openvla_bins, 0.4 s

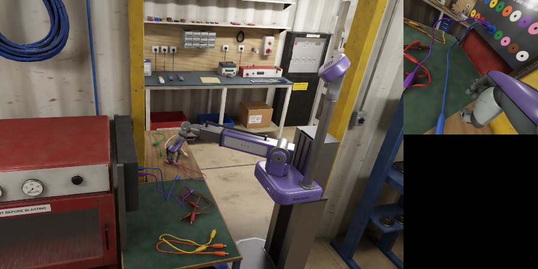R -173 170 1884, -9 92 37, -63 23 -74, 32, tips 15 24 122, 24 71 123, 6 71 123, -9 31 78, -18 33 70. Base. Camera 1157, 8 -89 -45

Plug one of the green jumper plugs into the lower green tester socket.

128 128 127 128 128 128 88 128 128 128 128 128 128 128 128 128 128 128 128 128 128 128 132 85 128
